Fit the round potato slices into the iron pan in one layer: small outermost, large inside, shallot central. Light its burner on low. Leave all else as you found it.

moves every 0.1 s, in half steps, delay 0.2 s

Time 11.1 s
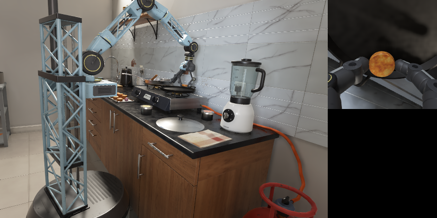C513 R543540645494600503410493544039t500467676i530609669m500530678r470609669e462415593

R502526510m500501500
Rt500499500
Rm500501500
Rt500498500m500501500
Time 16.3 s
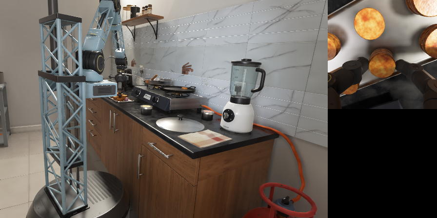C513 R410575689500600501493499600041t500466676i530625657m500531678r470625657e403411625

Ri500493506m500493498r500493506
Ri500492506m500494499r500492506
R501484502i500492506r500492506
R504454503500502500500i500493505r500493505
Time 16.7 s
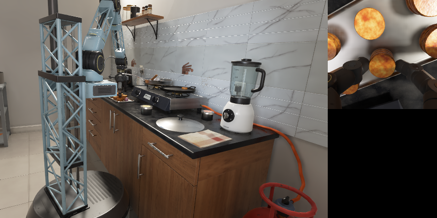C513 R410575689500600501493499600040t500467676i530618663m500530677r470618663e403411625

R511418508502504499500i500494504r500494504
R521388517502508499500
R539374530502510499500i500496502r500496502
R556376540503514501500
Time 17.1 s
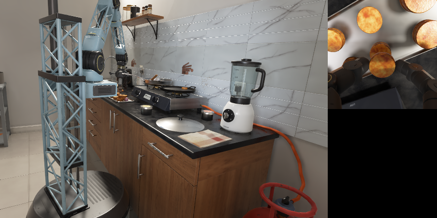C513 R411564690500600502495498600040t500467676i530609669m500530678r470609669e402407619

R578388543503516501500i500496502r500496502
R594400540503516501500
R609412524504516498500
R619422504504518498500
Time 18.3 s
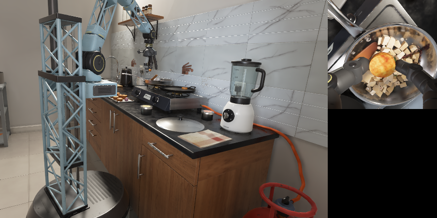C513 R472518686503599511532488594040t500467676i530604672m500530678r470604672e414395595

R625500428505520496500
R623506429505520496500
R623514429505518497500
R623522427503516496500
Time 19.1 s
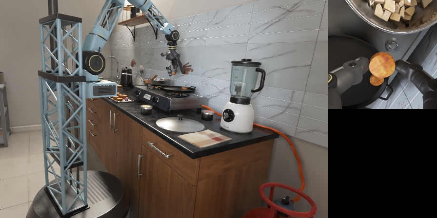C513 R521523658509598515554482582040t500467676i530604672m500530678r470604672e430398591

R534568478501504497500
R512554492
R504534498
R502514499
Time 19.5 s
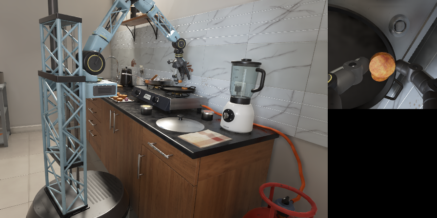C513 R532536651511598516558481579040t500467676i530604672m500530678r470604672e441404595

hold
hold
R499514503t500503499i500499501m500495499r500499501
R500526504t500501500i500499500m500498500r500499500
R500526504t500499500i500500499m500501500r500500499
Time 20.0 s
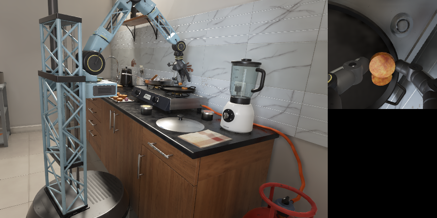C513 R533539651511598516558481579040t500467676i530604672m500530678r470604672e443405596

Ri500501500r500501500
Rt500499500m500502500
Rt500499500m500502500
Rt500497500i500499500m500504501r500499500
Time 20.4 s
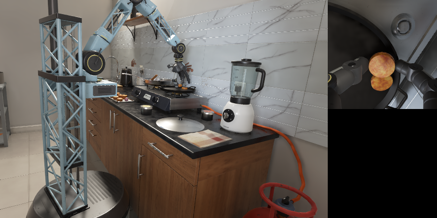C513 R533543652512598516558480579042t500466676i530604671m500531677r470604671e444406597

Rt500493500i500506496m500509501r500506496
Rt500491500i500512492m500510501r500512492
Rt500495500i500515489m500505501r500515489
R495482503t500493500i500512491m500502500r500512491
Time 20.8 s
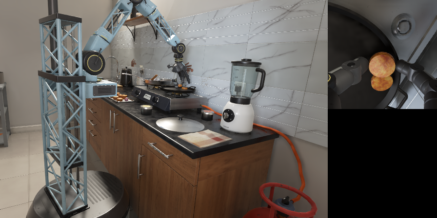C513 R533543652511598516558480579045t500465676i530605671m500533678r470605671e444406597

R489454505t500491501i500508493r500508493
R468424522499498498500t500495501i500506495r500506495
R440412541497496499500t500499500
R411422564495494498500t500502500r500503498
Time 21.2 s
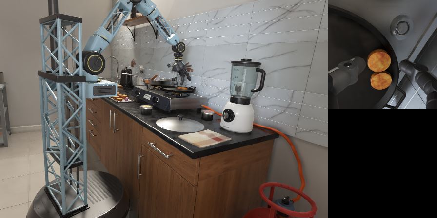C513 R532539653511598516558481579058t500458676i530620660m500539678r470620660e442405596

R395442573492492497500
R385464576492490497500t500502500i500501499
R382478578492490497500
R378486575492490497500
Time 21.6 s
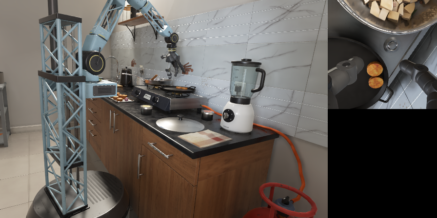C513 R516525663512598513554482582059t500457676i530624658m500539678r470625657e429399594

R377492573492488497500
R376496569493488494500
R374500566493486494500e447498518
R370504561491486495500
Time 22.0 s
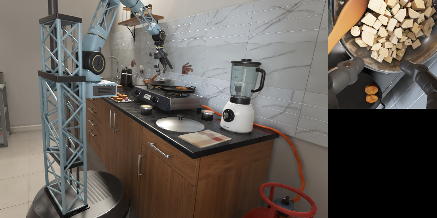C513 R492521678514599509548485587058t500458676i530624657m500539678r470625657e418397596

R369510555491486495500
R367514547493486494500
R363518538493486494500
R361524528493486494500
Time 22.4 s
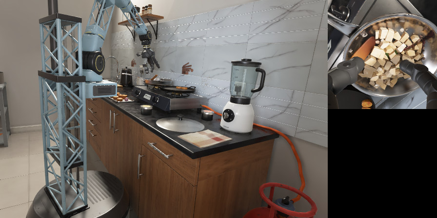C513 R467522690517598505539489591058t500458676i530624657m500539678r470625657e407397600

R362530516493486494500
R364536498493486494500
R368544478493486494500
R376552461493488494500
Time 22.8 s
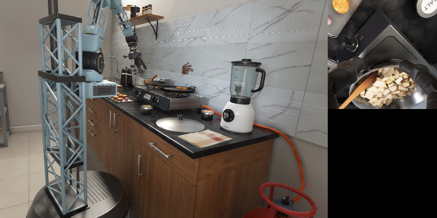C513 R440527696521598502529492595058t500458676i530624657m500539678r470625657e398397602

R387558443493488494500
R402566427495488494500
R418574415496488495500
R436584411496490495500
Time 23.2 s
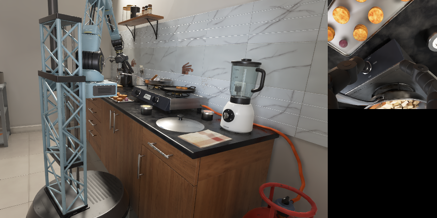C513 R415537689526597499521495598058t500458676i530625657m500539678r470625657e389397601

R457592414495492498500
R478594431495494498500e464520532
R498590453497494499500e467526547
R507574472e476528547
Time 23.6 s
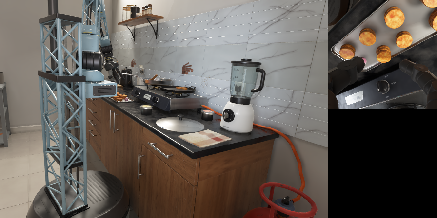C513 R402553672530595498513497599058t500458676i530625657m500539678r470625657e382397602

R511554486e488524541
R509530496500500500500e496516524
hold
hold
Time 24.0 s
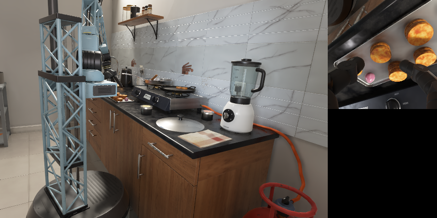C513 R402568665531595498511499599058t500458676i530624657m500539678r470625657e377402610

hold
hold
R509518500t500503500m500497500
R517536499t500506500m500494500
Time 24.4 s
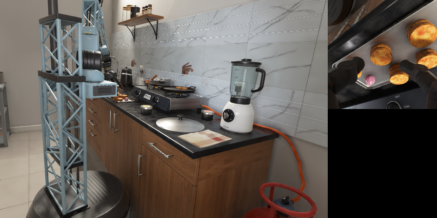C513 R402570665531595498511499599058t500458676i530624657m500539678r470625657e377403611

R520546500t500509500m500491500
R513538500t500507500m500499500
R506520499t500504499i500498502m500495499r500499501
Rt500505499i500494505m500492499r500495505
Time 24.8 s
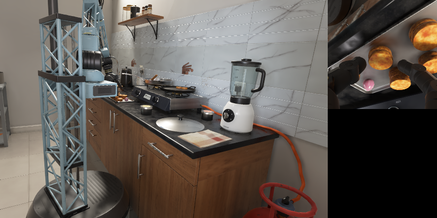C513 R405575665531595498511499599049t500462676i530625657m500534678r470625657e376406617

R500500500i500493506m500492498r500492507
Ri500492506r500491507
Rt500505499i500492506m500494499r500493506
Ri500492506r500495504
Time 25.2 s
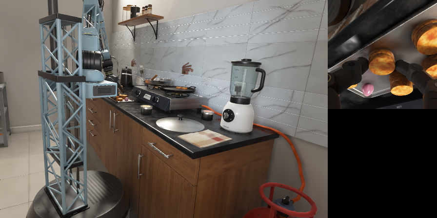C513 R406578665531595498511499599041t500466676i530620661m500530678r470621661e375408619

Ri500492505r500494504
R496486500i500492505r500497502
R489460501i500492505
R479426503500502500500r500498501
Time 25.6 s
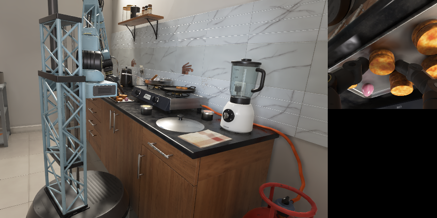C513 R406578665531595498511499599040t500467676i530611667m500530678r470613667e375408619

R473394504500506500500
R470374507500510500500
R476366509502512499500r500496502
R486366513502512499500
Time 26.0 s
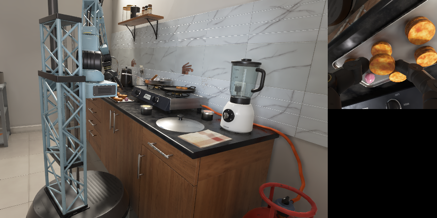C513 R402565666531595498512498599040t500467676i530603672m500530678r470609669e378401608

R499366516500514500500
R519370517500514500500r500497502
R545378521500516500500
R574394521501518497500
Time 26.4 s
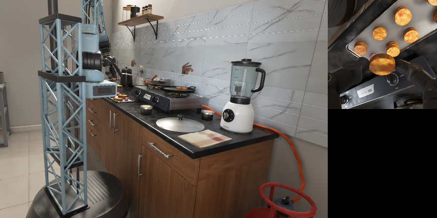C513 R399539668531595497520497598040t500467676i530603672m500530678r470605671e384392589

R600414519501518497500
R618436511501518497500
R631452502502518499500
R634468494501518497500
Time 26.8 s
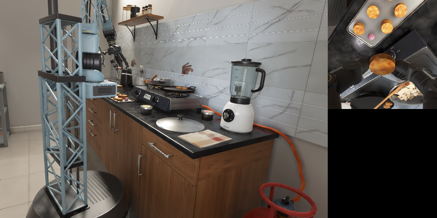C513 R411517671530595494531496595040t500467676i530603672m500530678r470603673e389389579

R636482489501518497500
R635492485501520497500
R636498480503520496500
R635502476503518496500e516506525
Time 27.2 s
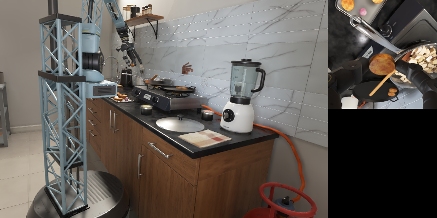C513 R437510671530595491543495590040t500467676i530603672m500530678r470603673e394389579

R635506476503516496500
R632512476503516496500
R633516473503518496500
R631520469501516497500
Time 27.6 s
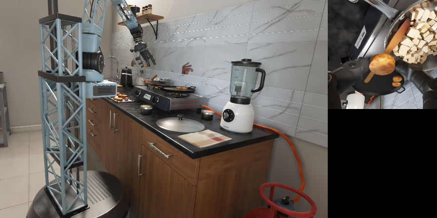C513 R464510667529595489554493584040t500467676i530603672m500530678r470603673e398390584

R629526468501514497500
R628534466503514496500
R624542464503514496500
R614556466501512497500
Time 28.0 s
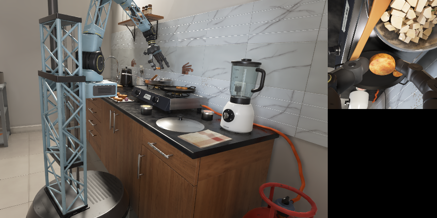C513 R490514661528595487563492577040t500467676i530603672m500530678r470603673e406394593

R601572470501510497500
R578580477501508497500
R550580483501506497500
R525568493e523528540
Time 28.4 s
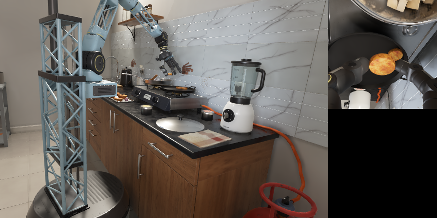C513 R513525654528595485570491571040t500467676i530603672m500530678r470603673e417400604

R508552498502500499500e512520530
R502532499
R499514498502500499500
hold
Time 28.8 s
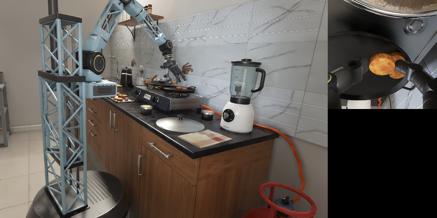C513 R521538652528595484572490569040t500467676i530603672m500530678r470603673e423406612

R498500501
hold
R500502500t500503500m500495499
R497514499503500496500t500501500m500498500
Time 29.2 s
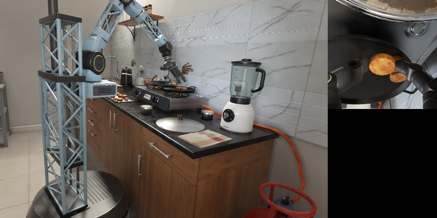C513 R521540652529595485572489569040t500467676i530603672m500530678r470603673e423406613

R495524498505500496500t500499500m500501500
R493520499505500496500
Rt500499500m500501500
Rt500498500m500501500
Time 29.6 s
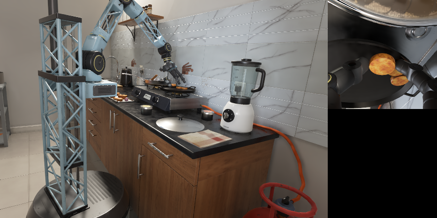C513 R520543652530594486572487569042t500466676i530603672m500531678r470603673e423407613

Rt500496500m500503500
Rt500492500i500507496m500507500r500507496
Rt500491500i500514491r500514491
Rt500491500i500516489m500504499r500515490
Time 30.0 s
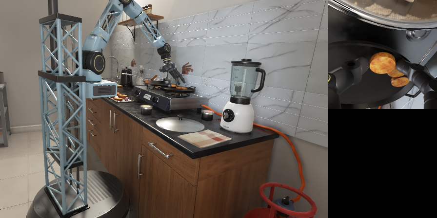C513 R520544652531594487572486568045t500465675i530603672m500534678r470603673e422407613

Ri500514490m500500499r500512491
R500484500t500492501i500509493m500502500r500509492
R496456502i500506495r500506494
R482422513501496502500t500498501r500505496
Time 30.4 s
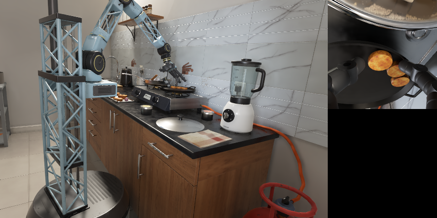C513 R520543652531594487572486568056t500458675i530620661m500538678r470619662e422407613

R459398530502494504500t500503500
R432402548503490505500t500505500
R410422562503488505500
R394450572502486508500
